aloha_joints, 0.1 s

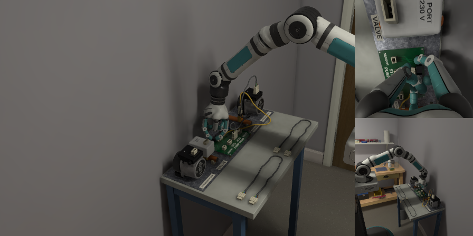R joints 1 59 75 18 45 45, 708 49 57, 3 22 -97, 52 -84 -18, 39, tips 0 28 100, 13 -5 147, 16 22 108, -16 22 108, -13 -4 146. Torso joints 805. Base. Camera -16 1241 1010, 52 -68 -52, -82 -56 -9
[0.013, 1.035, 1.314, 0.322, 0.790, 0.791, 0.25, 0.000, 0.028, 0.100, 0.013, -0.005, 0.147, 0.016, 0.022, 0.108, -0.016, 0.022, 0.108, -0.013, -0.004, 0.146, 0.805, 0.000, 0.000, 0.000]

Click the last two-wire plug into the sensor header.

[0.021, 1.032, 1.313, 0.315, 0.792, 0.644, 0.25, 0.000, 0.028, 0.100, 0.014, -0.004, 0.147, 0.016, 0.022, 0.109, -0.016, 0.022, 0.109, -0.013, -0.005, 0.146, 0.805, 0.000, 0.000, 0.000]
